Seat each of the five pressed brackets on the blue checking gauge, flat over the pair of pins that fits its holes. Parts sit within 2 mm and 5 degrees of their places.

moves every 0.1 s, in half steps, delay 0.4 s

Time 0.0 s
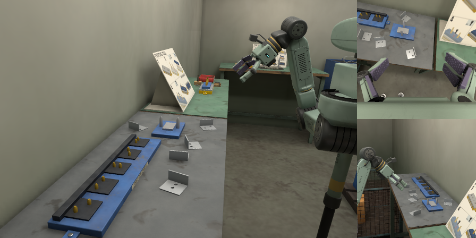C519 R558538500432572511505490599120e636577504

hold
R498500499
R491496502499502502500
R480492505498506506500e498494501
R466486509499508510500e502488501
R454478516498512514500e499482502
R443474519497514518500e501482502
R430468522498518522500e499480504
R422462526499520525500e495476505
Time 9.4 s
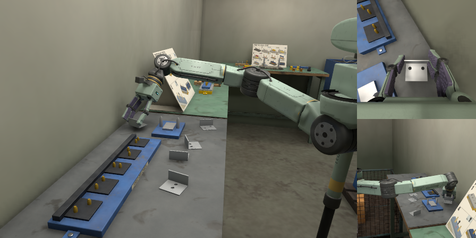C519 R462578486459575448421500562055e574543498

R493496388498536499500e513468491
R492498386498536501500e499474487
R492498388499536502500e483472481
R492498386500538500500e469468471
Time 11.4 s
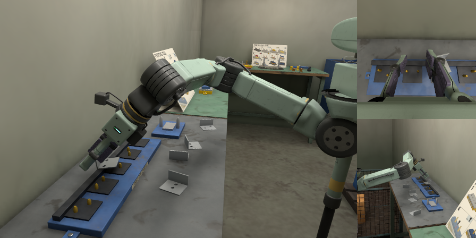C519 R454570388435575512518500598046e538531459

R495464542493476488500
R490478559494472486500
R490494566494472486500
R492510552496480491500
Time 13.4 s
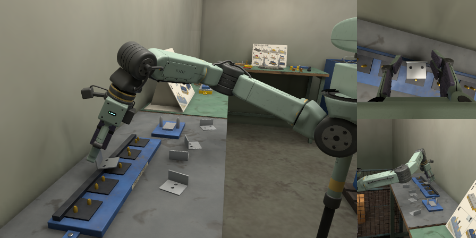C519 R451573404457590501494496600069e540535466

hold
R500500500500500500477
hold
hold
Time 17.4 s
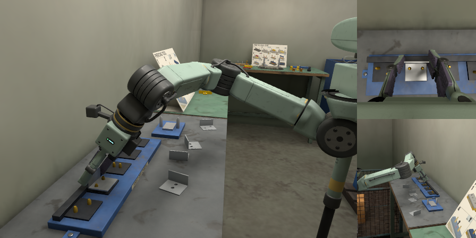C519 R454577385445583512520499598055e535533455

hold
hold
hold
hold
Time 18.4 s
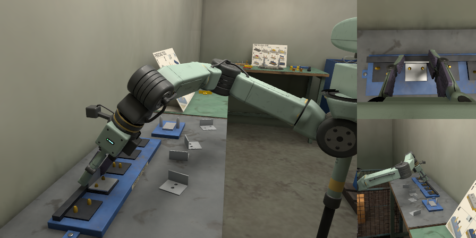C519 R454578385445583512520499598056e535533455

R501482502
R505464505500498500505
R520452524
R539458546500496500505e531492552
R554472567500492500500e545506579
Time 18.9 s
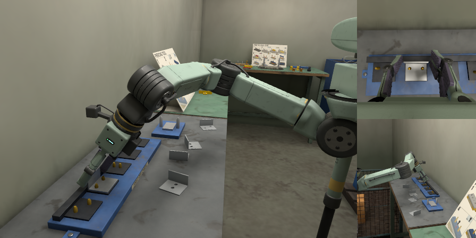C519 R454578385445583512521499598066e535533455

R564488578500488500500
R568496583500486500500
R570498586500486500500
R570500586500486500500
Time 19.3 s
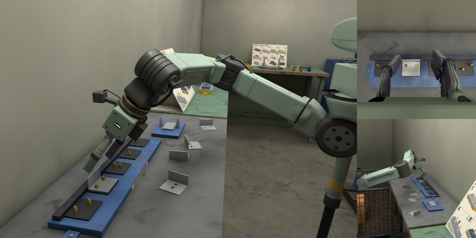C519 R459569390445583511519499598073e539530460

R568502583500486500500
R568502583500486500500
R570502584500486500500
R568502583500486500500
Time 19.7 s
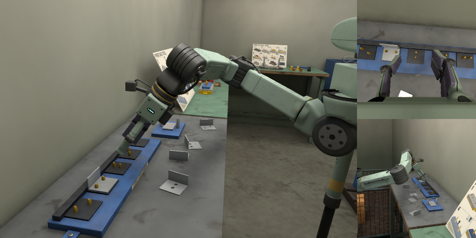C519 R473567407443582506510500600073e553532480

R568502583501486498500
R572502586501484498500
R569502581498486499500
R564508578498488499500
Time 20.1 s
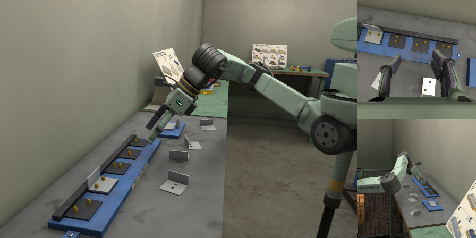C519 R485567422442581500501500600073e574539496

R556514567500490500500
R541522549
R524526527501496498500
R509522513501498498500
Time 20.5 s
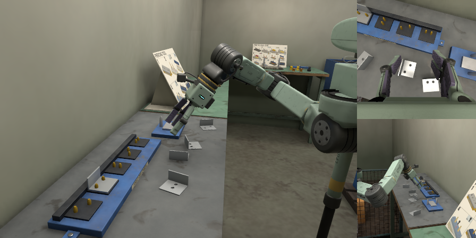C519 R501568442442581494489500599073e597549506

R503514505
hold
hold
hold
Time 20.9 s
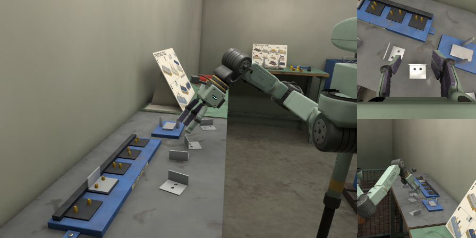C519 R510571452442581490484500599073e612559508

R498514499
R499528502500500500496
R499538502e502532499
R499538502e504532499
R500530500
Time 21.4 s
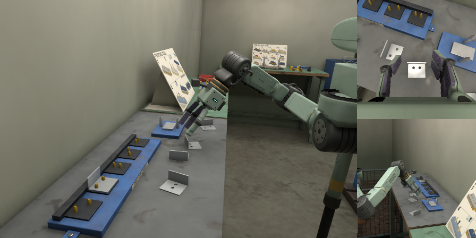C519 R511573453442581491484500599073e612560508

R502522501
hold
hold
hold
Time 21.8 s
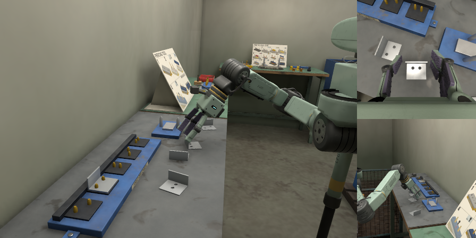C519 R511580453442581490484500599069e613565508

R500500500500500500477
hold
R500502500
hold
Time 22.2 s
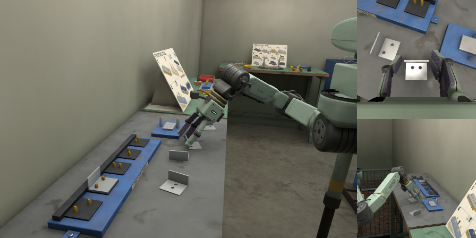C519 R511583453442581490484500599069e614567508

hold
hold
hold
hold
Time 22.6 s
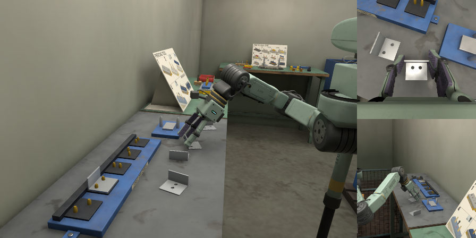C519 R511583453442581490484500599056e614567508

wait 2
R498482499
R492460500500502500500
R469444498500508500500
R446442493500516500500
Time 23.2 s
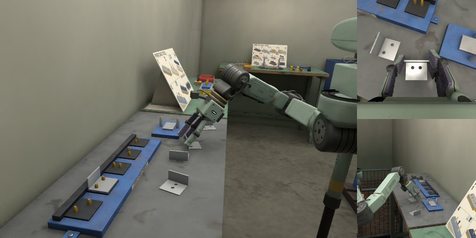C519 R511583453442581490484500599055e614567508

R418456490500522500500
R399472489500526500500
R389488488501526502500
R390496486501526502500
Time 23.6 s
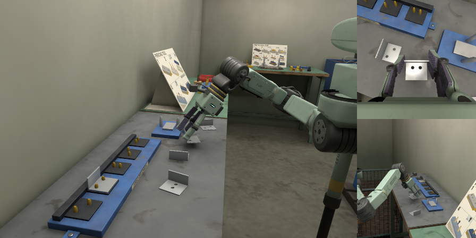C519 R508576453442581492486500599055e610562508

R395502488501524502500
R408508489499522502500
R433516494499514502500
R457522497501506502500
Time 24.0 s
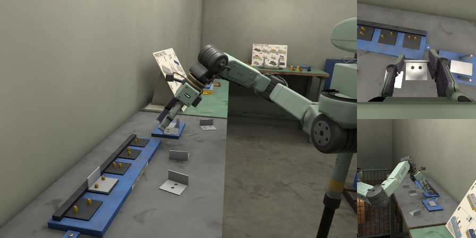C519 R489569451442582501503500600055e590549504

R480518499
R494512500
hold
hold
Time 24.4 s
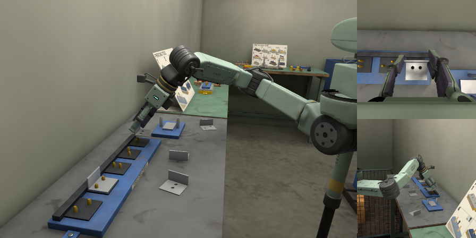C519 R469571448443582510518500598055e572544497

hold
hold
R500504500
R502508501
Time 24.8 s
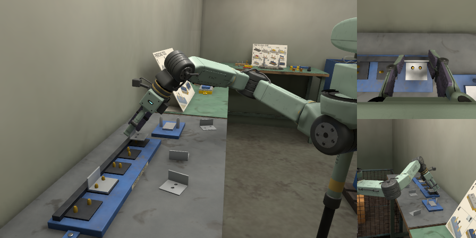C519 R467574448442581511518500598055e571545497

R502510501
R500510500
R500510500
R500512500
R500512500
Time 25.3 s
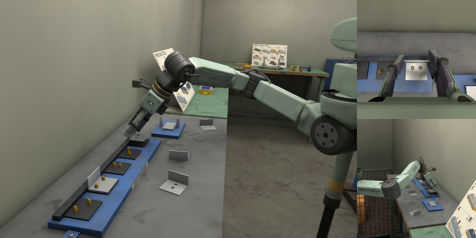C519 R467575448442581511518500598055e571546497

R500510500
hold
R500502500500500500511
hold
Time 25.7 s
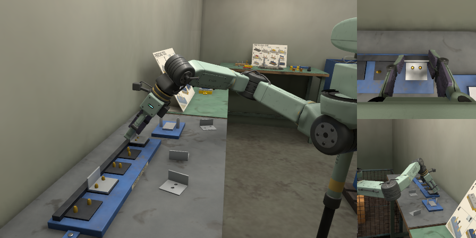C519 R467576448442581511518500598055e571547497

R500502500
hold
hold
hold
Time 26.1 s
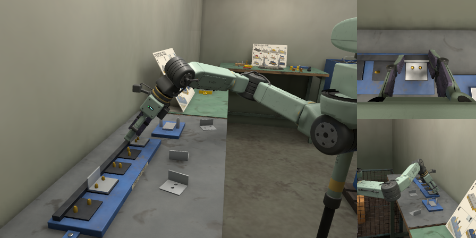C519 R467578448442581511518500598056e571547497

R502480501
R505460504500502500505
R522448518500508500500
R540450536500514500505
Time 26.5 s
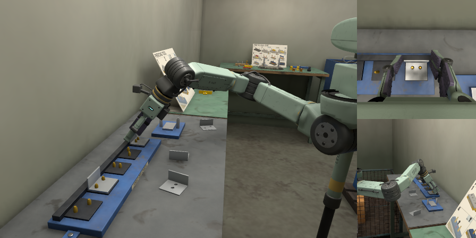C519 R467578448442581511518500598066e571548497

R557462549500524500500
R564480555500534500500
R567494558500540500500
R569498558500540500500
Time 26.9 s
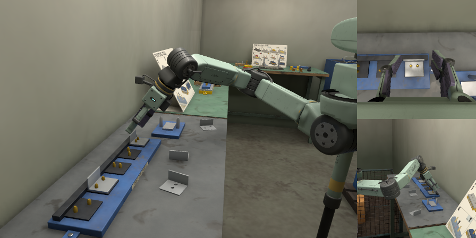C519 R470570451443581513522500598072e572544497

R569500558501538498500
R569502558501538498500
R569502558500540500500
R569500558500540500500e545496508
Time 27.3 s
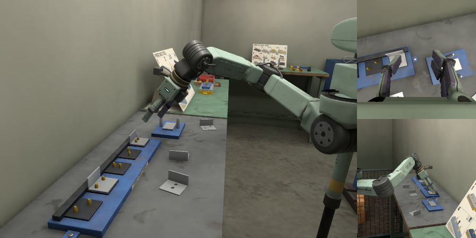C519 R484566462447581526545501589073e583539501

R569500558501540498500
R570500561501540498500
R567500558501538498500e557462495
R569502558500538500500e563456490
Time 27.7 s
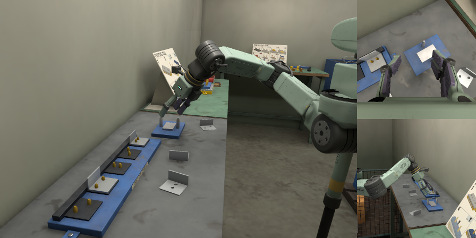C519 R498566474456580540567501574073e594537503

R569502557500540500500
R569504557500540500500
R566510555501536498500
R561518550501530498500
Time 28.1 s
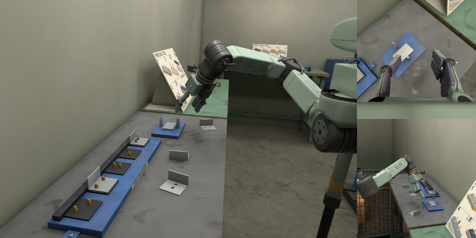C519 R513566487469580551585500552073e605534504

R546528537501520498500
R525532521
R510524509500502500500
R503512503500502500500
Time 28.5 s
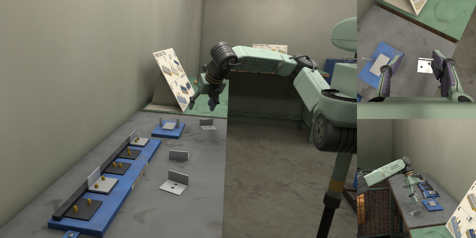C519 R527568498483580557596501528073e616531503

R500504500
hold
hold
R499514502
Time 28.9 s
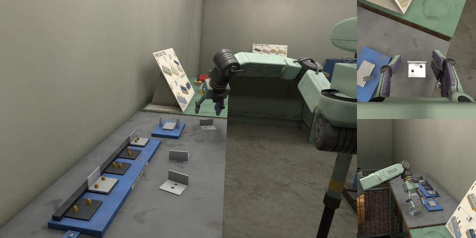C519 R532573502487580558598500522073e622533503

R499528504500500500496
R501538504
R501538502
R501530502
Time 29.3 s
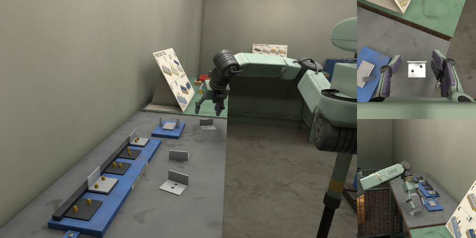C519 R532573503487580558598500521073e622534503

R500522500
hold
hold
hold
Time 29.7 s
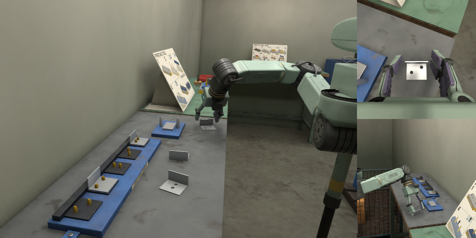C519 R532581503487580558598500521069e622537504

R500500500500500500477
hold
R500502500
hold
hold
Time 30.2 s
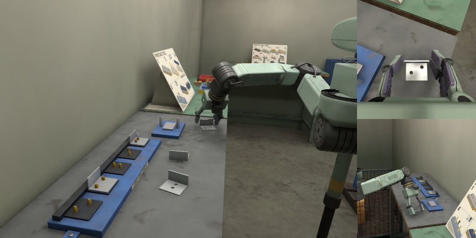C519 R532583503487580558598500521069e622538505

hold
hold
hold
hold
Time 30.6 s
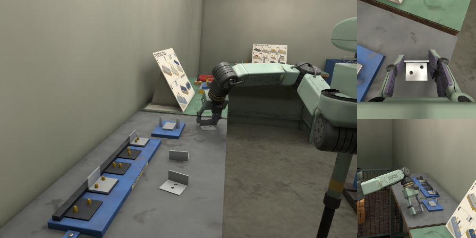C519 R532583503487580558598500521056e622538505

hold
R498482499
R495462495500498500500
R481444480500492500500
R463440461500482500500
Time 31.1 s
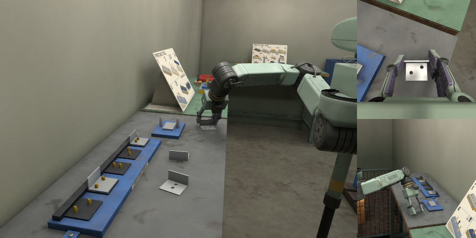C519 R532583503487580558598500521055e622538505

R444454441500472500500
R431474425500464500500
R427490420500462500500
R423496417500460500500
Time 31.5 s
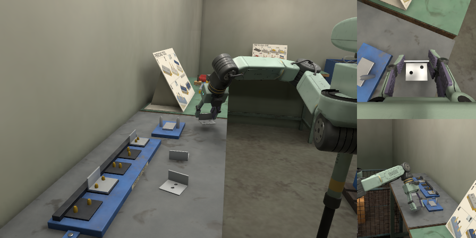C519 R529575501485580557597500525055e621535504

R423498417500460500500
R423500417499460502500
R424500415499460502500
R425500417499462502500
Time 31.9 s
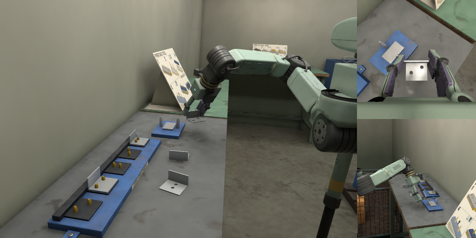C519 R515570485472581552587500548055e609531503

R425498417499462502500
R424498415499460502500
R425500417500460500500
R425500417500460500500
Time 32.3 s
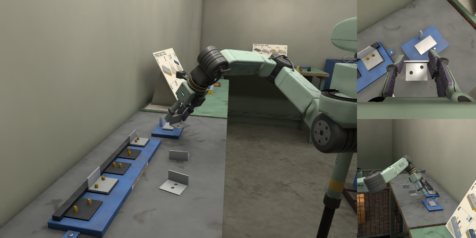C519 R499570467458580542570499571055e594531501

R425500417498460501500
R425500417498462501500
R431502425499468502500
R440508434499476502500
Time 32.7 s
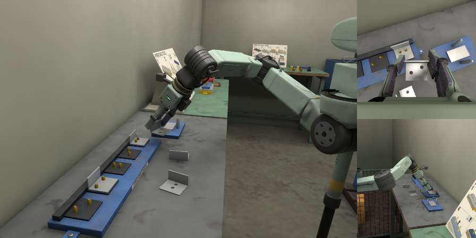C519 R483569450448581529548499588055e579532497

R456516450499486502500
R474522472499494502500
R489516489
R497510497
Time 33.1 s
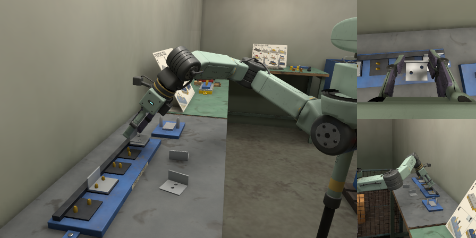C519 R468570433442581514524500597055e566534490

R500504500
hold
hold
hold
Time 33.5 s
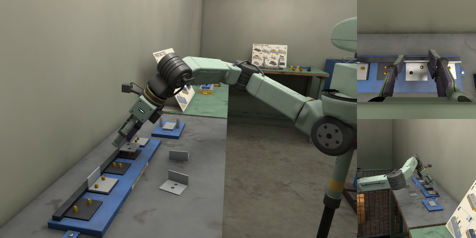C519 R463573427441580512520500598055e559536487

R500500500
R500504500
R500508500501500498500
R500510500
R500510500
R500510500
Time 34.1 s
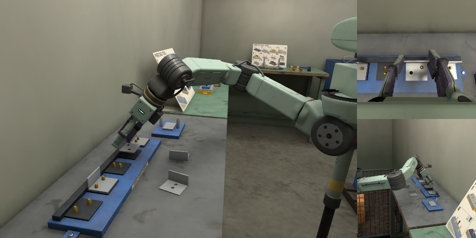C519 R463574427441580512520500598055e559537487

R500512500
R500512500
R500508500
hold
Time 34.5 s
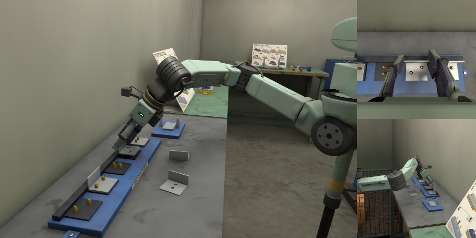C519 R463576427442581512520500598055e559537487

R500502500500500500511
hold
hold
hold
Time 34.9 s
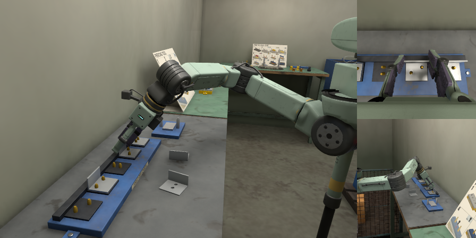C519 R463578427442580512520500598055e559538487

hold
hold
hold
hold
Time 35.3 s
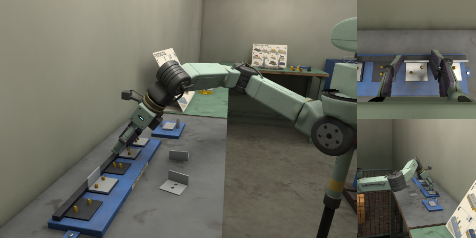C519 R463578427442581512520500598066e559539487

R500482500
R505466497500500500472
R524454482500504500500
R543458464500508500462
R562470449501512498500
R577484440501516498500
R582496437499518498500
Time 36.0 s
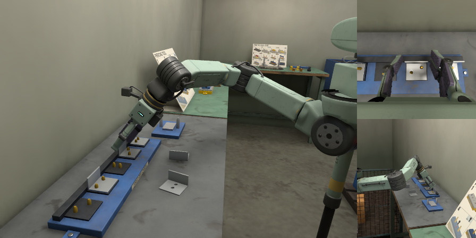C519 R463575427442580512520500598066e559537486

R582500436499520498500
R583502432499520496500
R580504435501520496500e469472454
R574506442501518498500
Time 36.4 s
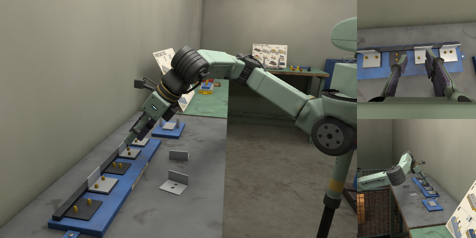C519 R475568417443581516528500596038e558529483

R564510449499514498500
R547518463499510498500
R530524475
R513518489
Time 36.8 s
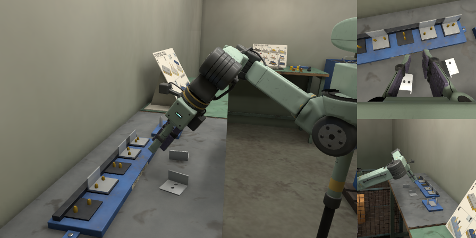C519 R490568405447581523539500592028e554523475

R505510497
R500504500
hold
hold
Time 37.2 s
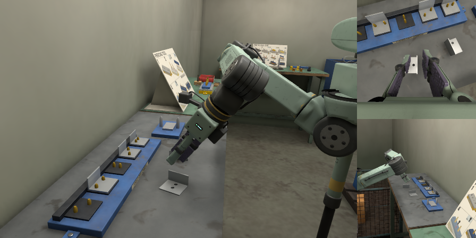C519 R502571396449582527548500588028e549520468

hold
R501512502
R501526504500498500490
R499532504500496500500
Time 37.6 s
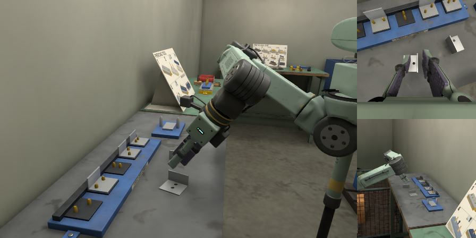C519 R503573395450582527548500588028e549520468

R501532504
R499526502
R500518500
R501510498
